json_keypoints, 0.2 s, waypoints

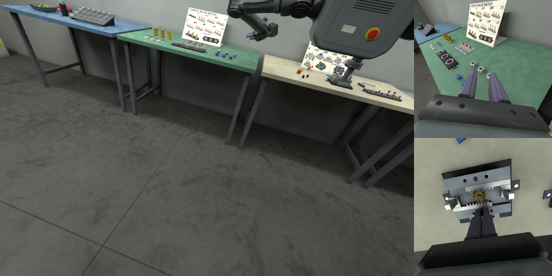R 518 -328 917, 0 0 -100, 1 -100 0, 6. L 496 477 1040, 57 72 -38, 66 -69 -32, 29. Base. Camera -1100 377 1232, 77 13 -63, 29 -94 16
{"right": {"points": [518.3, -327.8, 1036.6, 518.3, -314.4, 916.6, 518.5, -340.7, 916.5]}, "left": {"points": [427.4, 389.6, 1086.1, 512.3, 459.8, 1032.6, 480.2, 493.3, 1048.1]}, "base": [0.0, 0.0, 0.000]}

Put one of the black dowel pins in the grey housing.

{"right": {"points": [518.4, -327.8, 1036.7, 518.3, -306.8, 916.7, 518.6, -348.2, 916.6]}}
